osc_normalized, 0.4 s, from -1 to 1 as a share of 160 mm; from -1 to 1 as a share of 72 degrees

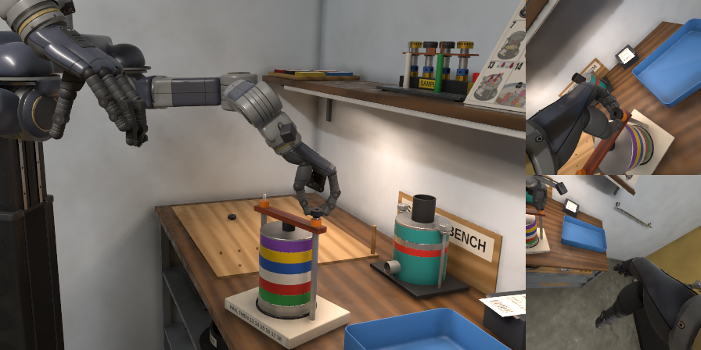R 340 -431 474, 0 0 -100, 100 0 0, 96, tips 15 -12 123, 21 106 124, 4 106 125, -13 107 122, -28 104 102. L 598 -53 274, 0 0 -100, -91 -42 0, 20, tips 15 -31 123, 24 -67 125, 6 -65 125, -10 -42 56, -22 -41 51. Base. Camera 683 -1071 589, -18 95 -24, 98 19 2

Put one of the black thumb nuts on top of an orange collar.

[-0.001, 0.003, 0.001, 0.000, 0.000, 0.000, -1.00, 0.000, 0.000, 0.000, 0.000, 0.000, 0.000, 0.000, 0.000, 0.000, 0.000, 0.000, 0.000, 0.000, 0.000, 0.000, 0.007, 0.015, 0.000, -0.001, 0.004, -0.504, 0.90, 0.000, 0.000, 0.000, 0.000, 0.000, 0.000, 0.000, 0.000, 0.000, 0.000, 0.000, 0.000, 0.000, 0.000, 0.000, 0.000, 0.000, 0.000]
